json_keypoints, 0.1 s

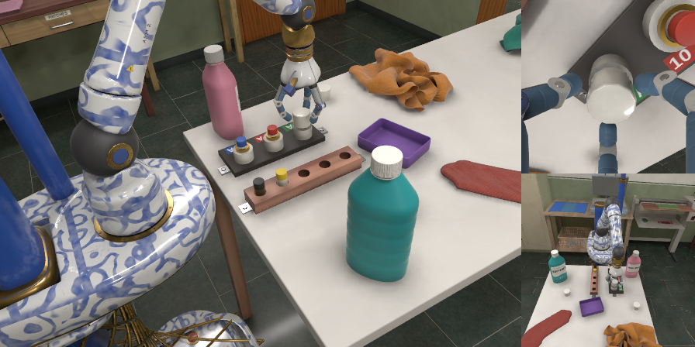R 511 86 81, 0 0 -100, -23 97 0, 53, tips 0 -34 147, 30 17 146, -30 17 147. Base. Camera 60 -683 669, 29 70 -65, 88 -47 -11
{"arm": {"points": [511.4, 86.2, 201.4, 519.8, 50.9, 81.4, 502.9, 122.1, 81.5], "thumb": [0.0, -34.4, 146.6], "index": [30.3, 17.4, 146.3], "middle": [-29.9, 17.1, 147.0]}, "base": [0.0, 0.0, 0.000]}

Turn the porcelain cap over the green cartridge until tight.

{"arm": {"points": [511.8, 87.3, 202.2, 532.7, 57.8, 82.1, 490.5, 117.3, 82.3], "thumb": [0.0, -33.8, 146.7], "middle": [-29.9, 17.0, 147.0]}, "base": [-0.1, 0.0, 0.000]}
